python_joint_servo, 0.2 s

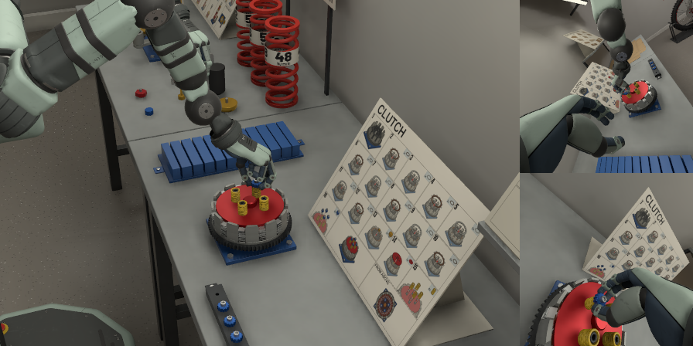R joints 128 9 21 114 40 18 27, 515 -217 117, 0 0 -100, 89 -45 0, 15, tips 13 27 103, 20 55 105, 4 53 105, -9 36 47. L joints 139 28 30 117 -6 -11 -54, 458 31 253, -5 -26 -97, -51 84 -20, 29, tips 13 -18 105, 20 -60 105, 5 -60 106, -8 -34 55. Torso joints 699. Base. Camera 95 -1469 1054, 27 78 -57, 94 -33 -1
right.servo_j([2.235, 0.160, 0.368, 1.991, 0.692, 0.309, 0.471])
right.gripper.move(0.015)
right.move_thumb(0.013, 0.027, 0.103)
right.move_index(0.020, 0.055, 0.105)
right.move_middle(0.004, 0.053, 0.105)
right.move_ring(-0.009, 0.036, 0.047)
left.servo_j([2.428, 0.490, 0.522, 2.037, -0.101, -0.196, -0.940])
left.gripper.move(0.029)
left.move_thumb(0.013, -0.018, 0.105)
left.move_index(0.020, -0.060, 0.105)
left.move_middle(0.005, -0.060, 0.106)
left.move_ring(-0.008, -0.034, 0.055)
torso.move(0.699)
base.move(0.000, 0.000, 0.000)

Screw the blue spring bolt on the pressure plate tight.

right.servo_j([2.161, 0.035, 0.453, 1.827, 0.958, 0.018, 0.916])
right.gripper.move(0.000)
right.move_thumb(0.014, 0.040, 0.099)
right.move_index(0.019, 0.048, 0.103)
right.move_middle(0.004, 0.047, 0.102)
